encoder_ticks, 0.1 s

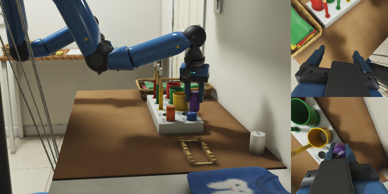R joints 40 18 91 13 -106 -74, 474 -480 96, 18 13 -98, 62 -78 1, 36. L joints -28 -3 121 27 -94 -45, 377 -58 141, 8 -57 -82, -99 -15 1, 94. Torso joints 692. Base. Camera -384 -1379 447, 56 78 -27, 81 -58 0
2499,2256,3087,2195,841,1204,36,1730,2009,3421,2361,975,1532,94,692,0,0,2048

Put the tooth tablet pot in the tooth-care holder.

2506,2211,3148,2200,808,1148,29,1730,2009,3421,2361,976,1532,94,692,0,0,2048
